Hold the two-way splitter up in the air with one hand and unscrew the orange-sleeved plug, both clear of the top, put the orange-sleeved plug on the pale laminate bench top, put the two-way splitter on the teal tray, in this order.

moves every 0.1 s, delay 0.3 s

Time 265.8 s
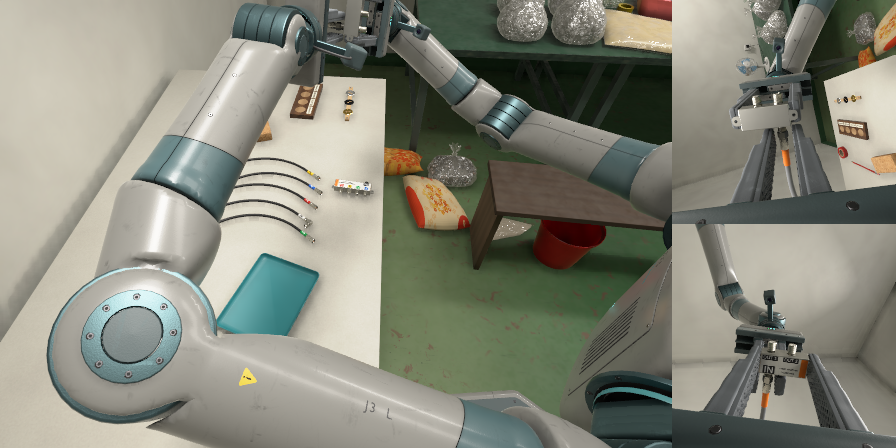C550 R507572417469454417514411543054e594641434 L500577420529526592492596475020e464575276

R501498496515500496500 L503499499485500505500e509480514
R501497495522500494500 L503499499478500507500
R501498495525500492500 L502501499476500508500
R500499495526500492500 L502501499475500508500
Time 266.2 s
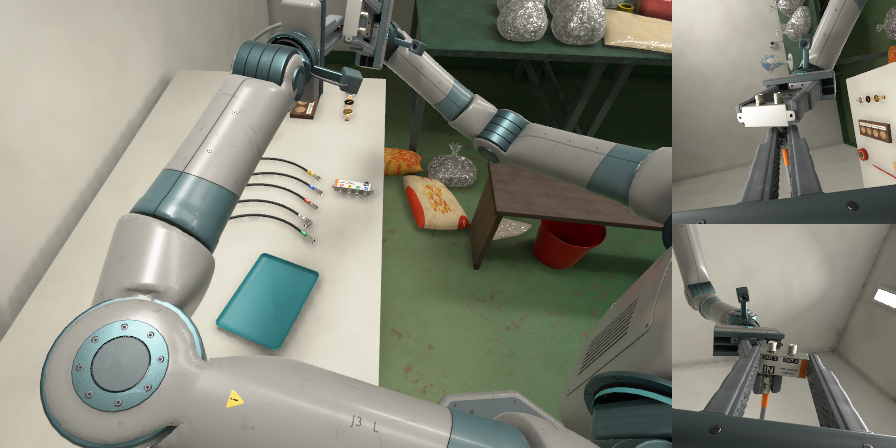C550 R507572417469453417514412545054e594641434 L500576420529524593493597477010e464576276

R500499495526500492500 L501500499475500508500
R500499495525500492500 L501500498474500508500
R500500495525500492500 L501500498475500508500
R500500495525500492500 L501500498475500508500e535468543
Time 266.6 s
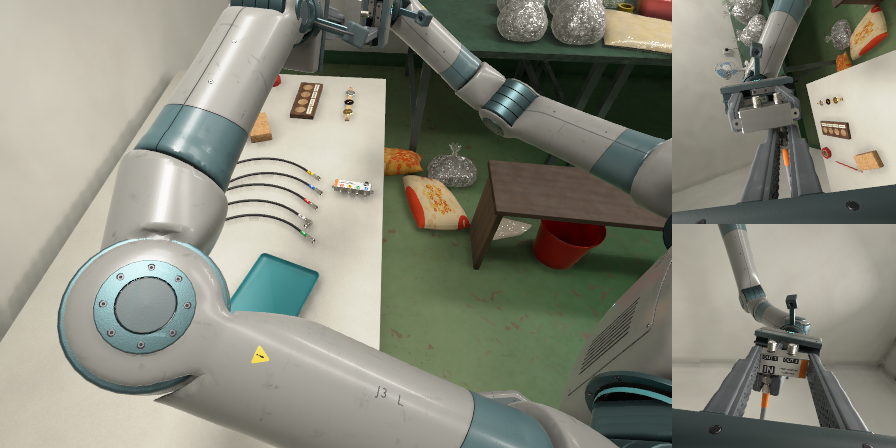C550 R507572416467480408506402519054e594625439 L500577420526551582485586451010e470565283

R500501495525500492500 L501500499475500509500
R500500495525500492500 L500499499475500509500
R500501495525500493500 L500499499475500509500
R500501495525500493500 L500499499476500508500
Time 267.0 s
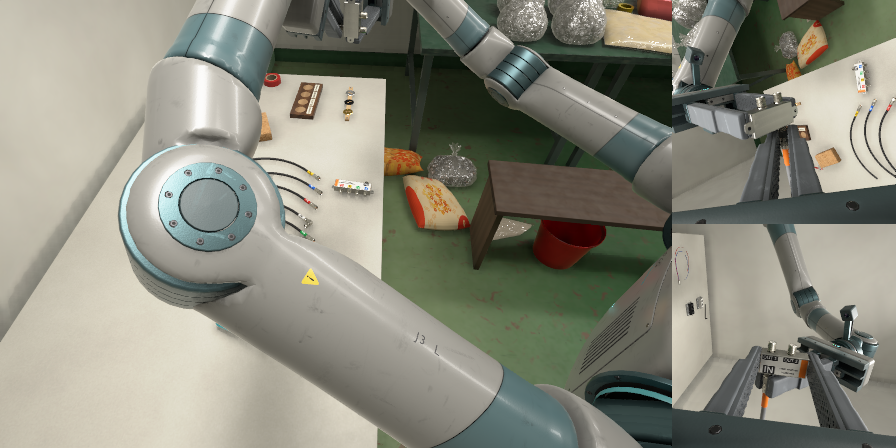C550 R506572415466511407497401490054e593608440 L500577420520574564478567429010e480554296

R500502495523500493500 L499500498477500508500
R501501495516500495500 L500499498484499506500
hold
hold
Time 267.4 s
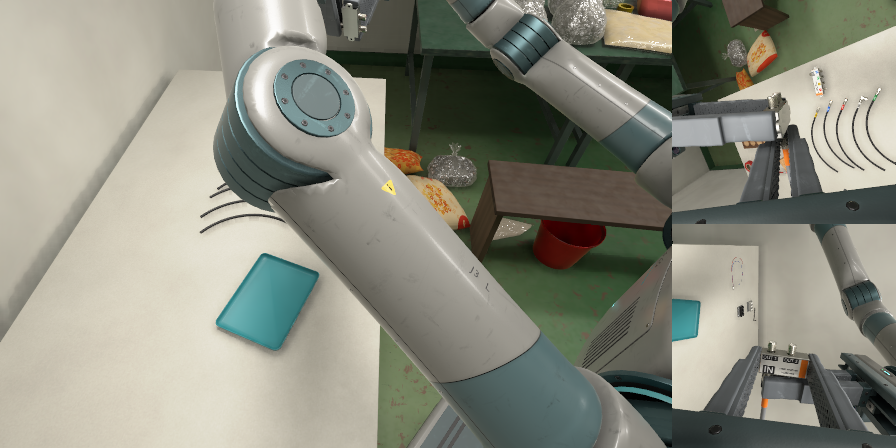C550 R506573415467540414488408462054e591592438 L500577420513591539472541413010e497548314

hold
hold
hold
R501498498492499502500 L501499498508500498510
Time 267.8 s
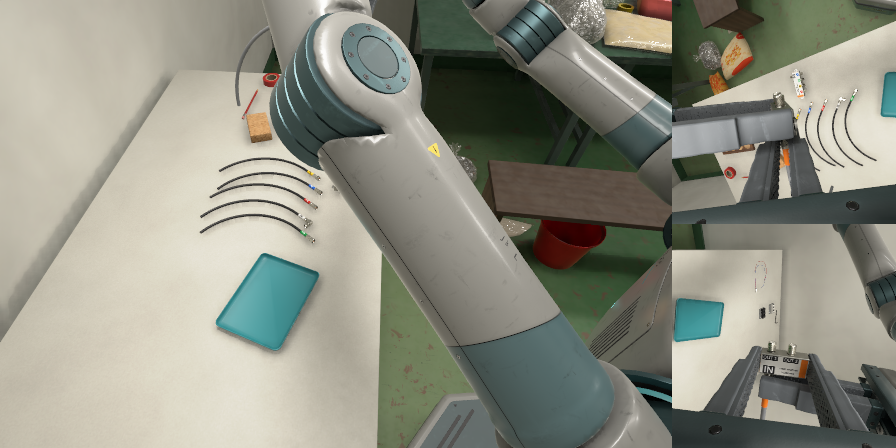C550 R506573414468546417486412455054e591589437 L500577420510594532472534410010e502547320

R501497499484499505500 L502499498516500495500
R500498499478499507500 L501499498523500493500e449511449
R500498500475500508500 L500498497525500492500
R501497501475500508500 L501497498526500491500
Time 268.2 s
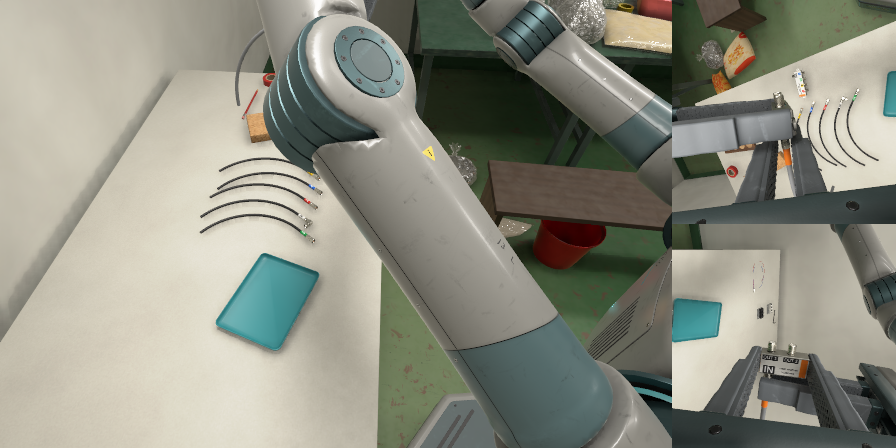C550 R507573415468540414488409461054e591592438 L500578420512592538472540413020e497547315

R503497502475500508500 L502497498525500491500
R503497502475500508500 L502498499525500491500
R502498502475500508500 L502497498525501491500e465533461
R502498502474500508500 L501498498526501491500
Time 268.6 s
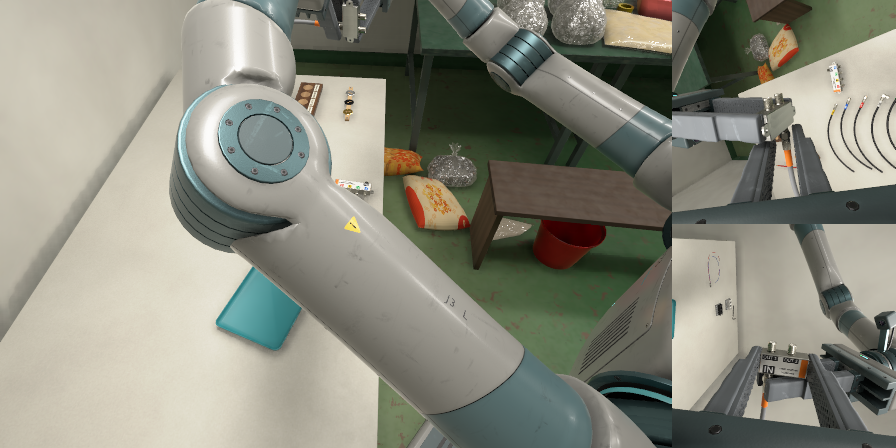C550 R506572415466512407497401488054e593607440 L500577420519576562477565428020e482553297

R502498502474499508500 L501498498526501492500
R502499502475499508500 L501498498525500492500
R503499502475499508500e499548487 L501497499525500492500
R503499502475500508500 L501497499525500492500
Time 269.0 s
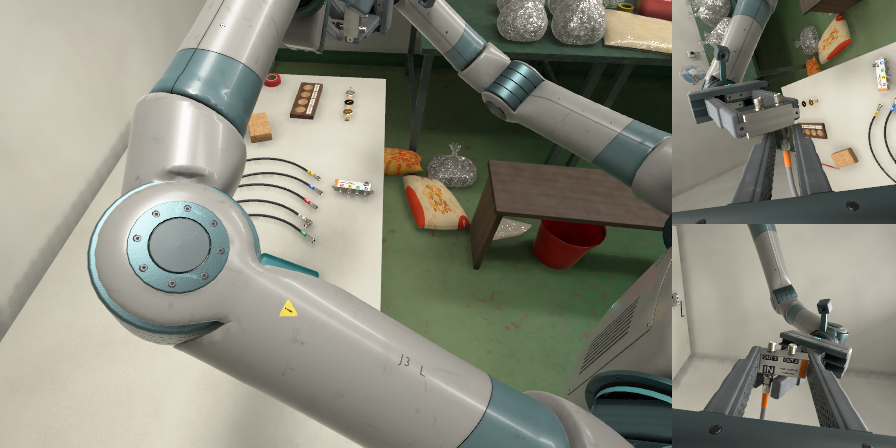C550 R507572416466482408505402517054e594624439 L500577420525553581484585450020e471563284

R503499502476500508500 L502498499524501492500
R502499502483500506500 L502498498517501494500
R501499501492500503500 L502499498508500497479
R501499498505500499500 L501499499496500501500e502495505
